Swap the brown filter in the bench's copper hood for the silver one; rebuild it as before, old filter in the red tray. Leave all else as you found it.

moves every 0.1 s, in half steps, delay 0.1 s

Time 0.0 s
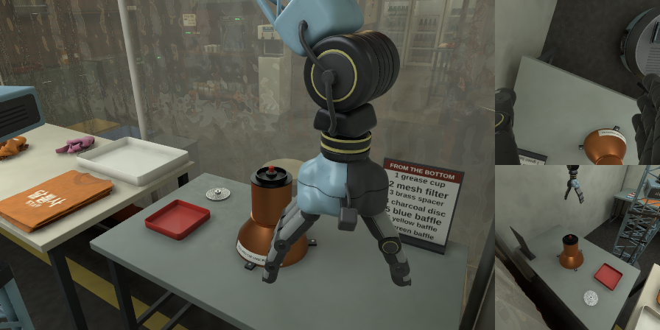C524 R528585349499600500403499523152t500408676i530590678m500590678r470590678e463436402

hold
Ri500503499r500503499
Ri500513494r500513494
Ri500520490r500520490
Ri500528482r500528482
Ri500522485r500522485
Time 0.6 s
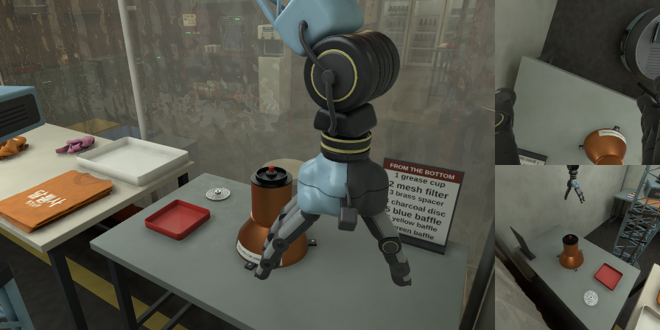C524 R528585349499600500403499523152t500408676i530605671m500590678r470605671e463436402

Ri500515489r500515489
Ri500507494r500507494
hold
hold
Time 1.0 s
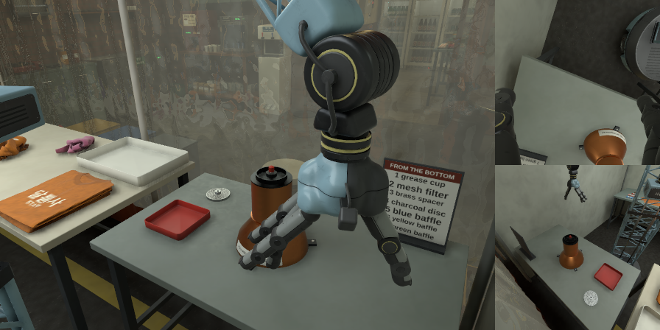C524 R528585349499600500403499523152t500407676i530623659m500590678r470623659e463436402

R499500506500496500500t500504500m500497500
R498500515500488500500t500507500m500493500
R496500533500472500500t500510500m500490500
R494500552500454500500t500511500m500490500
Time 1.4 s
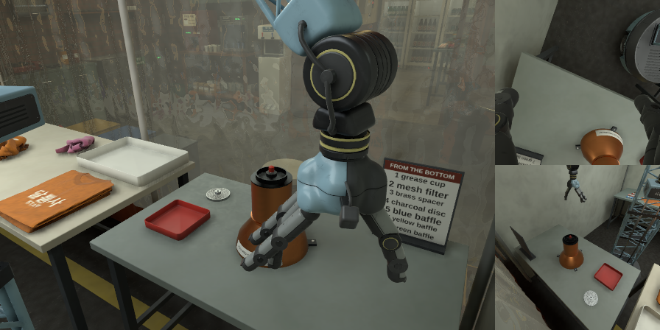C524 R528585352500600500401500514145t500414676i530620661m500583679r470620661e462435403

R492502570500440500500t500510499m500490499
R492502579500432500500t500508499m500490499
R491502584500428500500t500506499m500489499
R491502584500426500500t500506500m500489500e483476508
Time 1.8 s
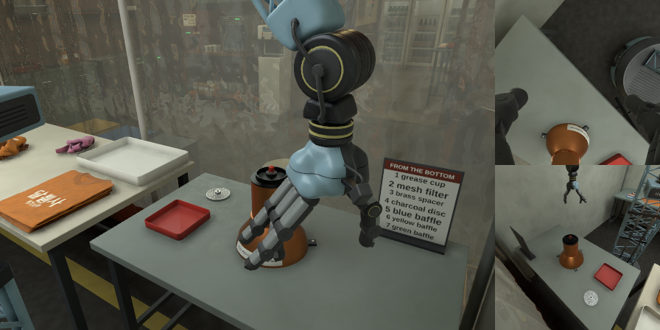C524 R526585365500600500403500476124t500424676i530620661m500571678r470620661e460431405

R491502584500426500500t500507500m500489500e484480507
R492500582500426500500t500508500m500489500e486482508
R491502584500428500500t500508500m500489500e487484511
R490502585500428500500t500509500m500489500
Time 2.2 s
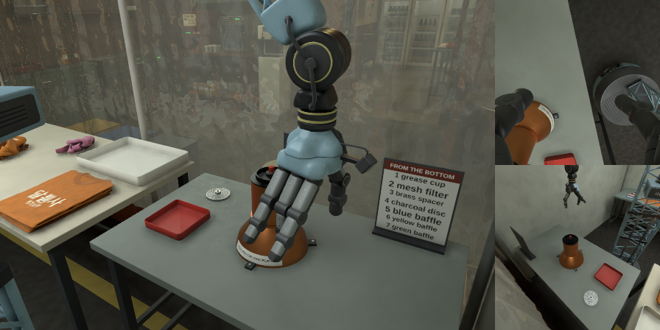C524 R525586382500600499428499430104t500431676i530620661m500558678r470620661e457427407

R491502584500428500500t500509500m500488498
R491502584500428500500t500509500m500488493
R491502584502428501500t500509500m500488488
R491502584502428501500t500509500m500489485
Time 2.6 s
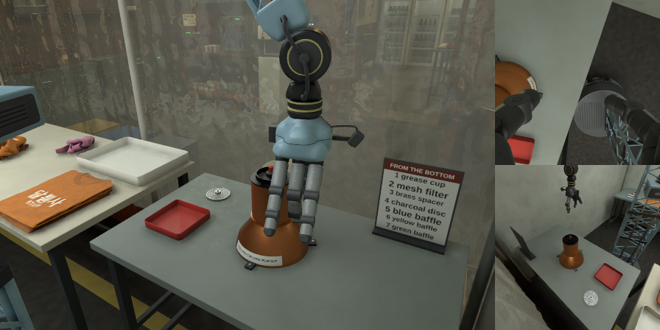C524 R523586398500600499471499404079t500440676i530620661m500543673r470620661e455425410

R492502582500428500500t500509500m500490489
R491502584500426500500t500509496m500490494e497498505
R490502585500426500500t500511491m500490498
R491502581502428501500t500511486m500494499
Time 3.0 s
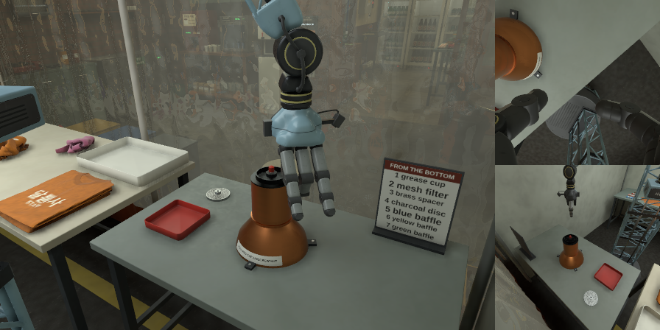C524 R521587415500600499523499403056t500451674i530620661m500530660r470620661e454424413

R491502584502428501500t500511485m500495500
R491502584500428500500t500510489
R491502584500428500500t500509494
R491502584500428500500t500507499
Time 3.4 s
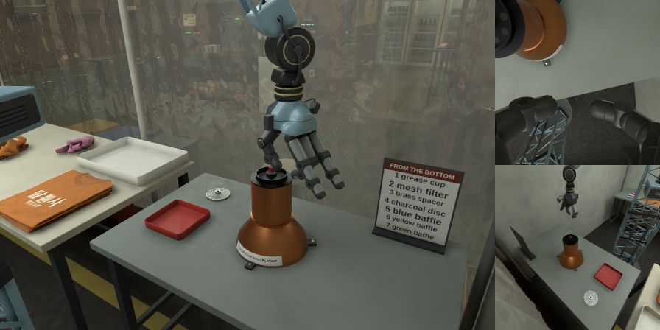C524 R520587432500600499567499426035t500465658i530620661m500524660r470620661e454424415

R491502584502428501500t500506501e509510505
R491502584502428501500t500505501e510512503
R492502582502428501500t500504500i500504497m500497499r500504497e510514506
R491502584501428498500t500506498i500501499m500491496r500501499e510516511
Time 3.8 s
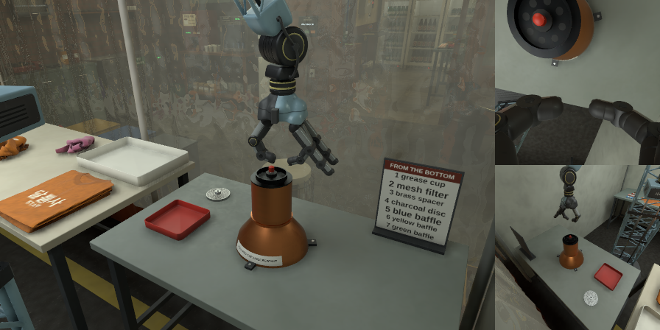C524 R518588448500600500595500468028t500472658i530620661m500524660r470620661e455426418

R491502584501428498500t500502500i500504496m500501500r500504496
R491502584500428500500m500503501
R492502579500430500500t500499501
R492502575500434500500
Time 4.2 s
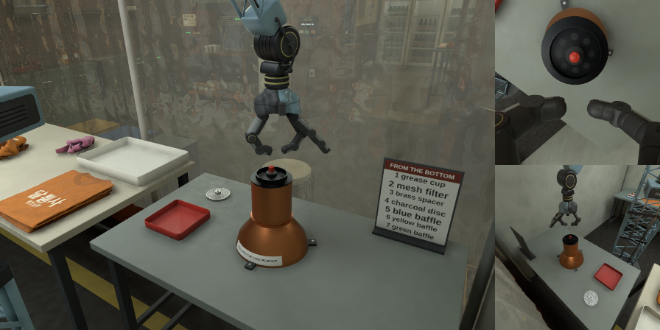C524 R516588465500600500598500519024t500475658i530624658m500522660r470624657e457430420

R492502559500448500500
R495502539500466500500
R498500522502482501500
hold
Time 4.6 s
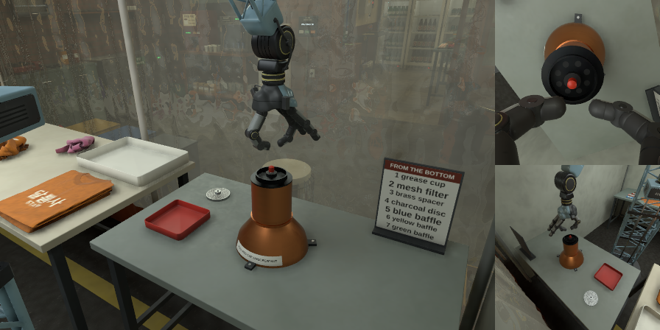C524 R516589476500600499587500550026t500474658i530625657m500523660r470625657e459433424

hold
Rt500501500m500499500
R498508499
R496522495
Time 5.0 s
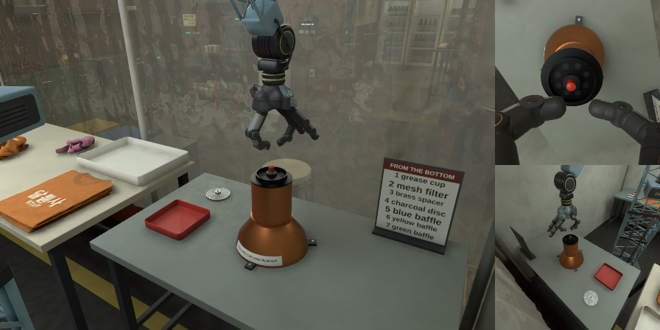C524 R515589476499600500586500551025t500475658i530625657m500523660r470625657e459433423

R492544490
R489560487e520530505
R491566488e522536506
R495560492e520536510
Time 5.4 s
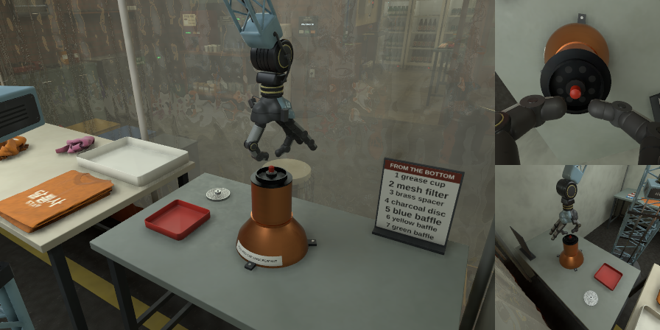C524 R514598474499600500586501551024t500475658i530625657m500523660r470625657e462437424

R497546498e514528511
R497528501e509518508
R498512499e502506504
Re499502502
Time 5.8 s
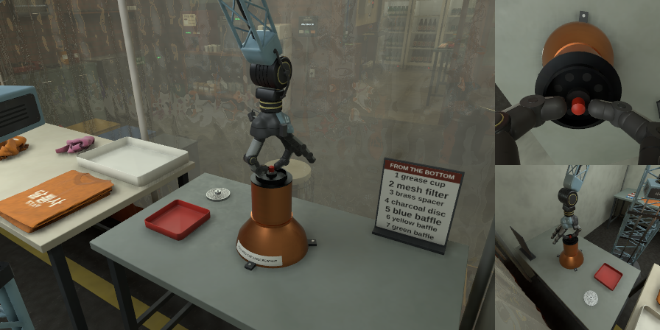C524 R513606474499600500586501551024t500475658i530625657m500523660r470625657e465443426

hold
R500500500t500501500m500498500
Rt500505500m500495500
hold
Rm500495500
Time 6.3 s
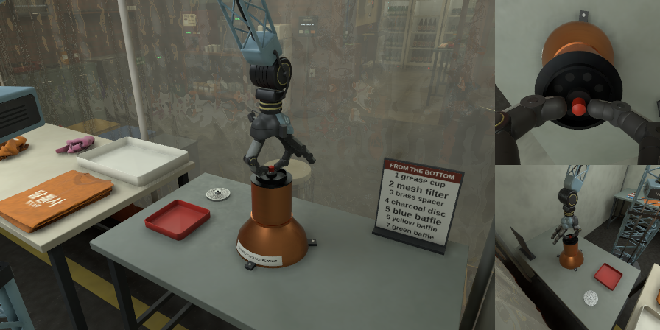C524 R513607474499600500586501551021t500476658i530625657m500521660r470625657e465444426

Rt500504500m500499500
Rm500501500
Rt500504500m500501500
Rt500504500
Rt500502498i500499501m500494497r500499501
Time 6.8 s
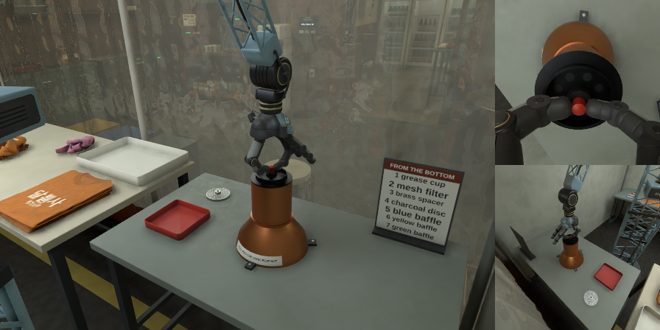C524 R513607474499600500586501551014t500482659i530625657m500520660r470625657e465444426

Rt500509493i500495505m500481489r500495505
Rt500516488i500493506m500470480r500493506
Rt500519487i500493506m500469478r500493506
Rt500519488i500492506m500469480r500492506
Ri500492506r500492506
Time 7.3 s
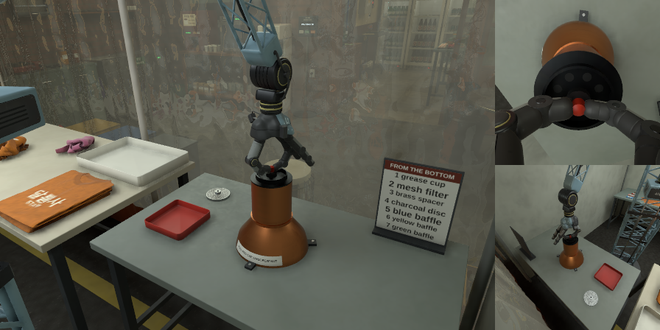C524 R513607474499600500586501551009t500484657i530619662m500516659r470619662e465444426

Ri500492506r500492506
Ri500492505m500469479r500492505
Ri500492505r500492505
Ri500493504r500493504
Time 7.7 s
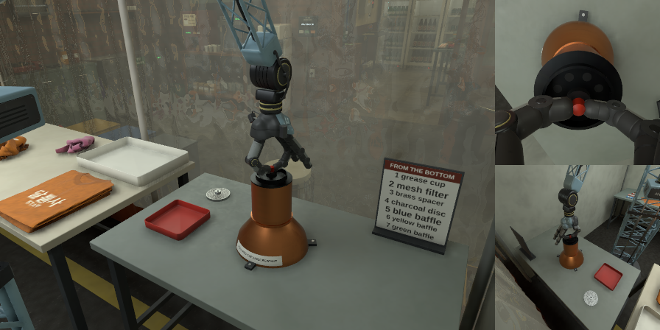C524 R513607474500600500586500551009t500484657i530610669m500516659r470610669e465444426

Ri500492504r500492504
hold
R498496499i500494503r500494503
Ri500494502r500494502
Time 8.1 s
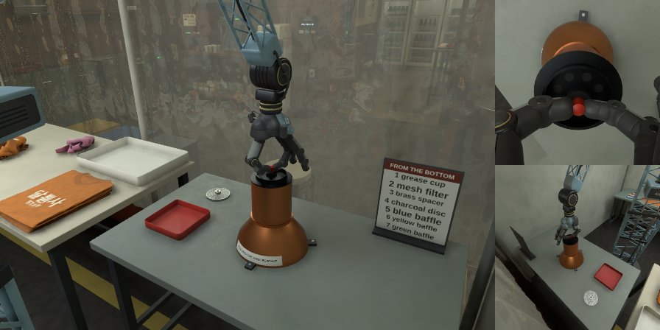C524 R513607474500600500586500551009t500484657i530600674m500516659r470600674e465444426

hold
hold
R497486501
R497478501
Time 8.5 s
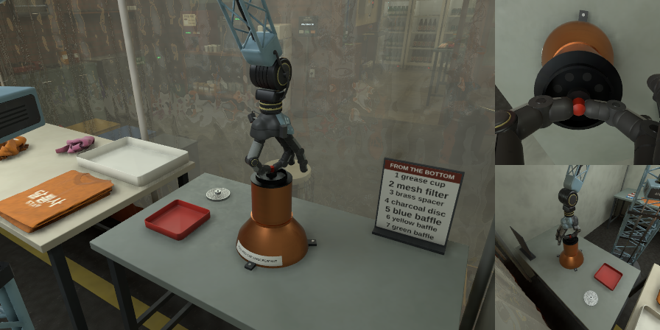C524 R513607474500600500586500551009t500484657i530594676m500516659r470594676e465444426

R497468501
R498466499
R501466498
R501466498
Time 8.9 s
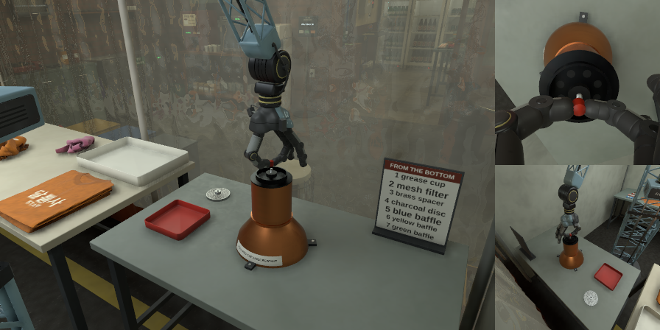C524 R513602474500600500586500551008t500485657i530594676m500516659r470594676e463440425

R489468495501504498500
R472476492501512498500
R449488488501522498500e474462508
R432496482501530498500e466458517
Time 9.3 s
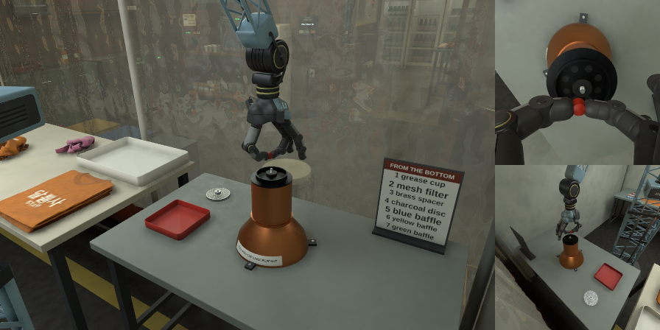C524 R511596473500600501588499548008t500485657i530594676m500516659r470594676e460434424

R417500475499536497500e458454526
R409500473499538497500e452452536
R406498473500540496500e449454542
R408500474502540497500e448458548
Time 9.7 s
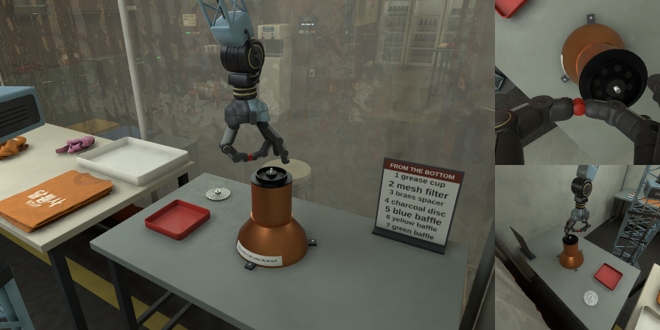C524 R496595468503600501597497526008t500485657i530594676m500516659r470594676e452426429

R412506475500540496500e449468553
R419512476499540497500e455480559
R428522480499540497500e462494566
R438534483499540497500m500468477e472508572
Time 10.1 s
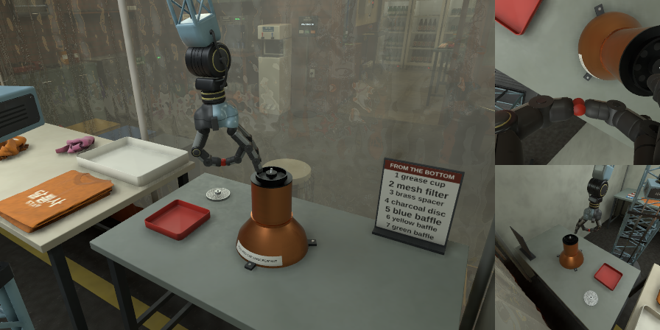C524 R476597463506600500600494494008t500485657i530594676m500516659r470594676e440418443

R450548486498540496500
R460560489498540496500
R472572492498540496500
R480582495498540496500
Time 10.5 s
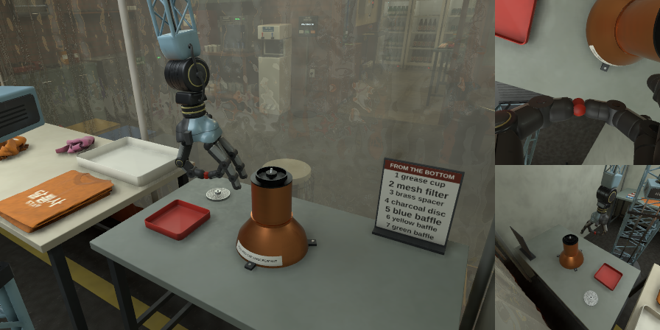C524 R468605460509600498595491470008t500485657i530594676m500516659r470594676e438423454

R488590497498540496500
R489594498498540496500
R491594499498540496500
R491594499498540496500
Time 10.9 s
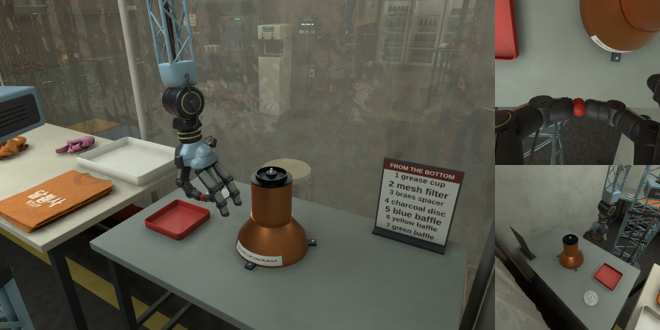C524 R465623459510599494582489445008t500485657i530594676m500516659r470594676e442439468

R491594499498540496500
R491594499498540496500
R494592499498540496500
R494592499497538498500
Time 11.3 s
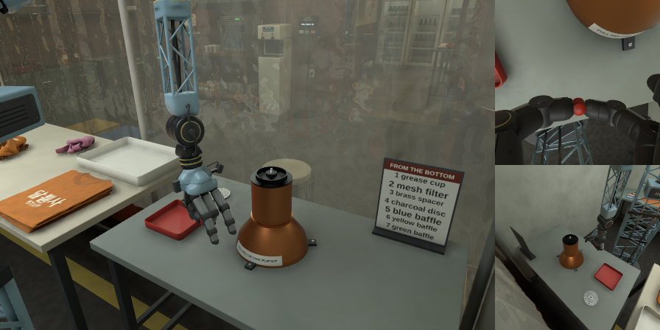C524 R463642459509599489563486424008t500485657i530594676m500516659r470594676e446458478

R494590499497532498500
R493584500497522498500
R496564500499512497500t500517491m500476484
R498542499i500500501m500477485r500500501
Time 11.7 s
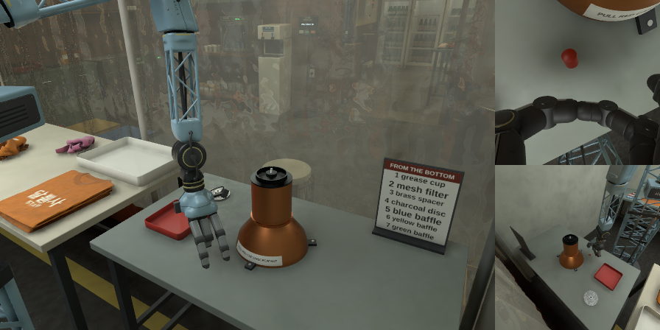C524 R462660459507599484545483412000t500490653i530594676m500507654r470594676e449477484

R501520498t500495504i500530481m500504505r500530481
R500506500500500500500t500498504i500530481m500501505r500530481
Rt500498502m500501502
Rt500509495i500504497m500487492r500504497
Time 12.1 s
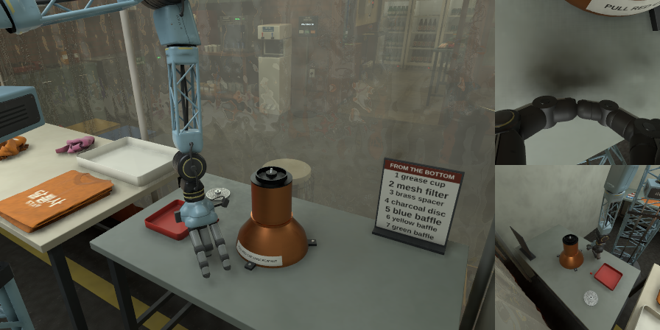C524 R462666458508598484543483411000t500488657i530616664m500508659r470616664e450483485

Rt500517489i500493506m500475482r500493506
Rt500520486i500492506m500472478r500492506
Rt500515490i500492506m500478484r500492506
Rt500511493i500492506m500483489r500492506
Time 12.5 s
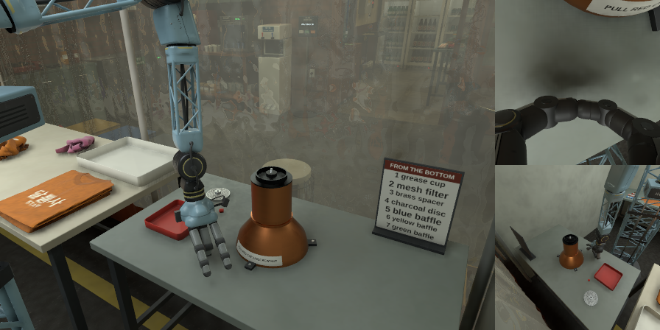C524 R462665459508598484543483411000t500490656i530617663m500507657r470617663e449483485

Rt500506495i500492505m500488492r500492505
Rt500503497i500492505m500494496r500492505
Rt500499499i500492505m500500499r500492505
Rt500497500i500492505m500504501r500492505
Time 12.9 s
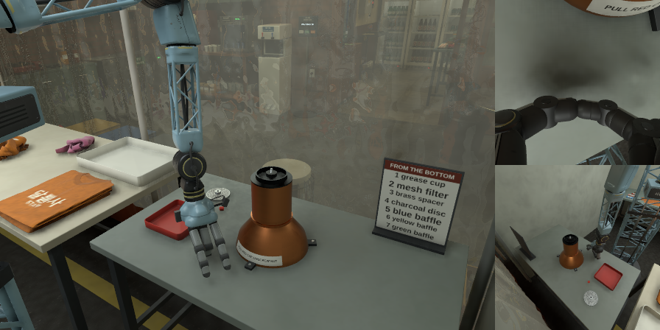C524 R462665459508598484543483411000t500489656i530607670m500507658r470607670e449483485

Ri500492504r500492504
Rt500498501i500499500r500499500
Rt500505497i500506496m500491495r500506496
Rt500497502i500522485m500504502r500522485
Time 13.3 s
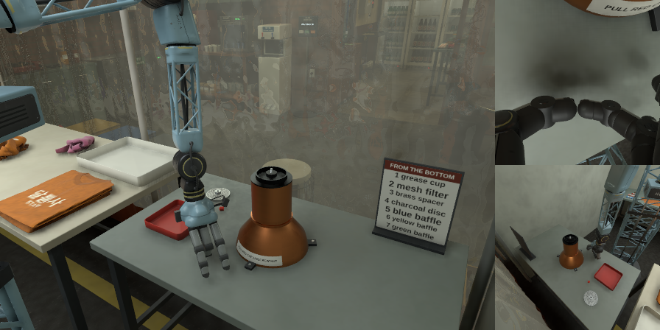C524 R462665459508598484543483411000t500487656i530599674m500510658r470599674e449483485

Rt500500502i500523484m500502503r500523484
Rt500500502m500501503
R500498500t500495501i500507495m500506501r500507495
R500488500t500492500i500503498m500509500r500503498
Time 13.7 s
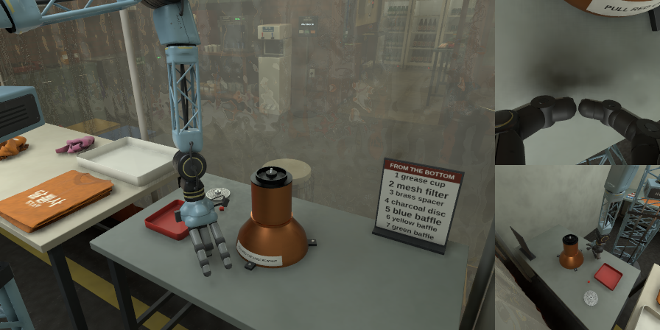C524 R462665459508598484543482411001t500487658i530622659m500511660r470622659e449483485

R500478500t500489500m500512500
R500472500t500489500m500510500
R498474499
Rt500496500
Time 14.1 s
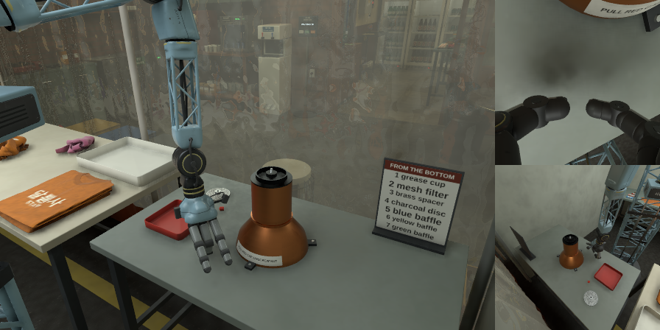C524 R462662459508598484543483411021t500477658i530625657m500522660r470625657e449479485

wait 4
Rm500499500
hold
R502502501
hold
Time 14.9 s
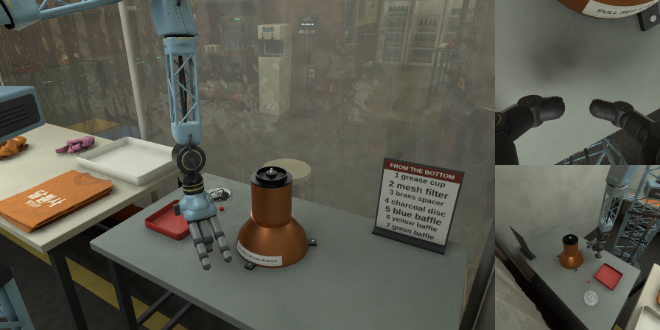C524 R462660459508598484543483411027t500473658i530624657m500524660r470624657e448477485

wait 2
Rt500500501m500501501
Rt500490510m500511509
Rt500468521m500533519
Rt500448519m500551518
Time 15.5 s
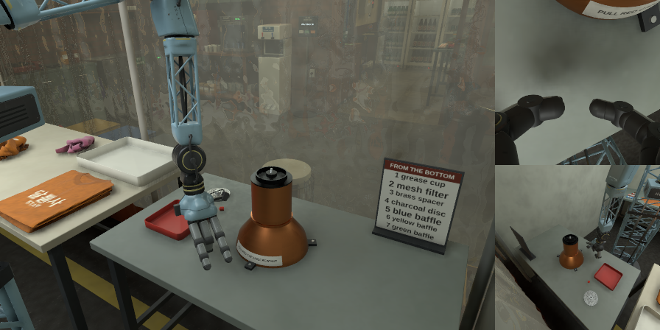C524 R462660459508598484543483411031t500472660i530624657m500526663r470624657e449478485

Rt500445509m500554508
Rt500462500
Rt500479496m500518497
hold
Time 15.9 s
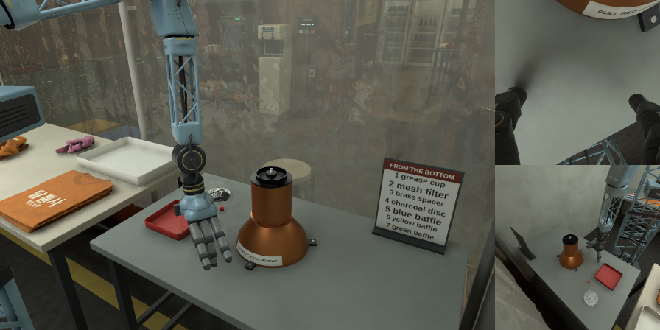C524 R462660459508598484543483411146t500415679i530624657m500585680r470624657e449478485

hold
R503488499500502500500t500501499m500498500
R504472500502506501500t500505500m500494500
R512446503502512501500t500508500m500491500
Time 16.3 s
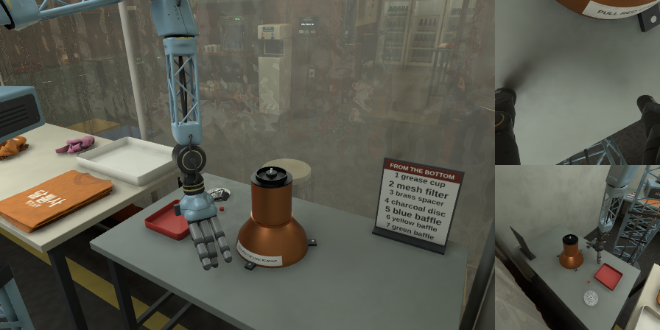C524 R462660459508598484542482411152t500408676i530624657m500590678r470624657e448477485

R517426503503516502500t500510499m500490499
R520406505503518502500t500510499m500490499
R522394506505520503500t500509499m500490499
R522388506506522501500t500507500m500490500
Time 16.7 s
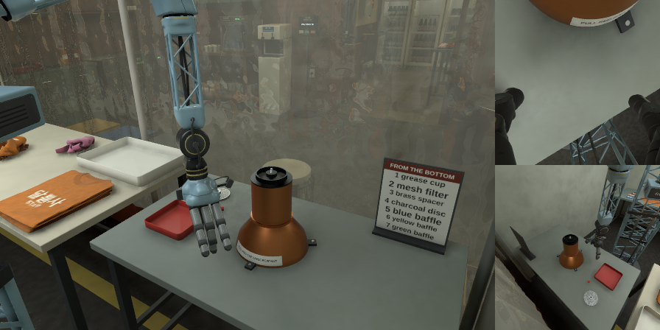C524 R465646459505599486533485407134t500419676i530624657m500577678r470624657e448463479

R523390505506524501500t500506500m500489500
R523390505503524502500t500507500m500489501
R526392507505524503500t500507499m500488500
R533394511505524503500t500508499m500488500e460416466
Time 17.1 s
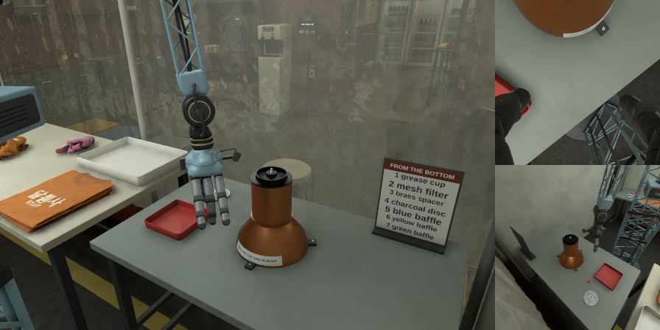C524 R469624461503599489518489402114t500427676i530624657m500564678r470624657e442442472

R545400511506526501500t500508500m500488500e464428467
R564414518506526501500t500508500m500489500e472450476
R578432522506526501500t500509500m500489500e486472484
R596456528506526501500t500510500m500488500e504500493
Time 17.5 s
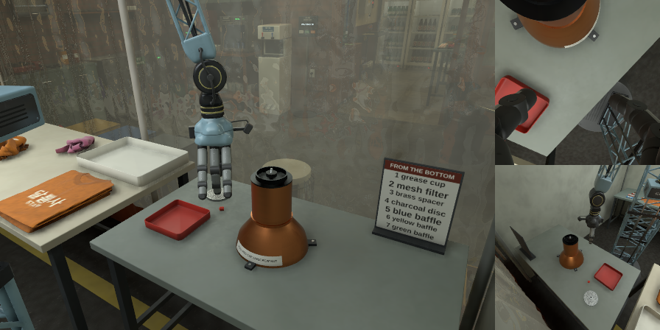C524 R478604463500600493501493400091t500436676i530624657m500550678r470624657e434427465

R604474528505526499500t500510500m500488500e519520500
R608490531505524499500t500510500m500488500
R603498530505522499500t500509500m500488500
R591502527505520499500t500510500m500495500
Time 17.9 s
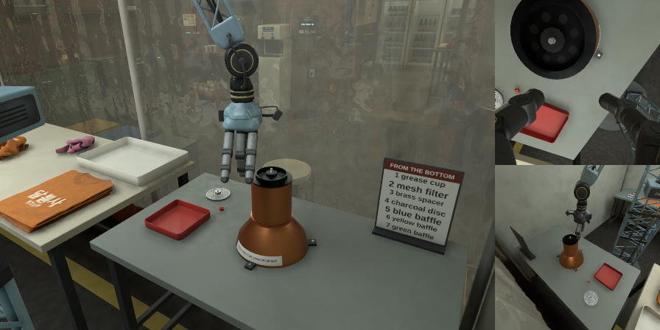C524 R498597469499600497483497402067t500446676i530624657m500537678r470624657e437430465

R572506520504516498500t500511500m500495500
R544512513t500512500
R520518505501504498500t500512500
R506516501t500512500
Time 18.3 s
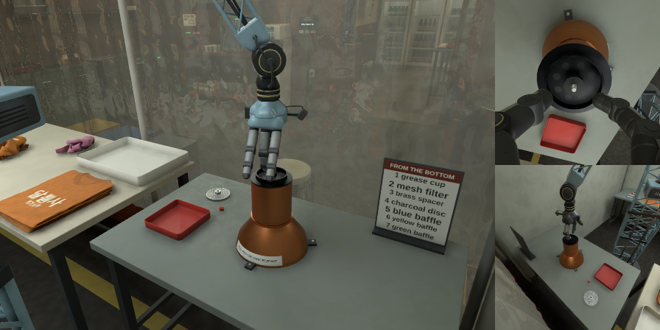C524 R513598474499600499472499404048t500458676i530624657m500529678r470624657e442438467

Rt500507498i500499501m500487496r500499501
Rt500501500i500500499m500501500r500500499
Rt500502500m500502500
Rt500502501i500502498m500506502r500502498
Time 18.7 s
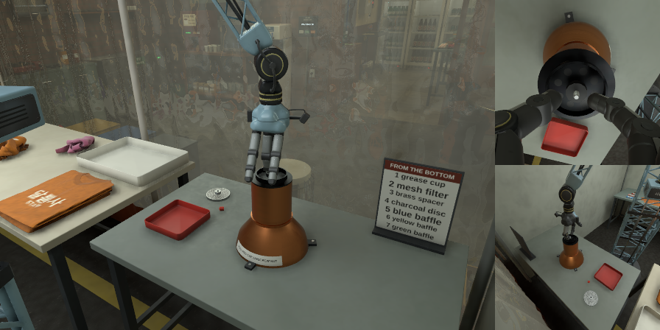C524 R513601474500600499471499404031t500467675i530623658m500522676r470623658e444439467

R500506500i500505496r500505496
R500516500i500505496r500505496
R500524500i500503497r500503497
R499528502
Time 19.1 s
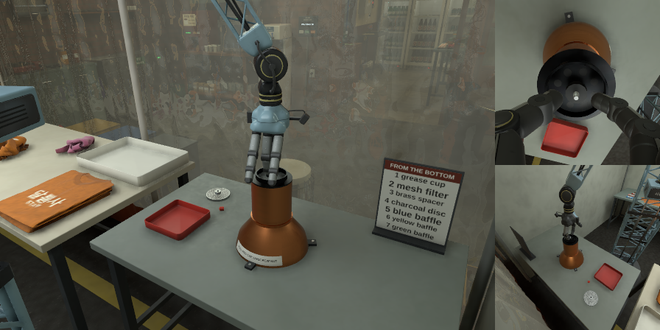C524 R513602474500600500471500404036t500469676i530624657m500528678r470624657e444440467

R499522502
Ri500503497r500503497
Rm500501500
Rt500502500i500503497m500499500r500503497
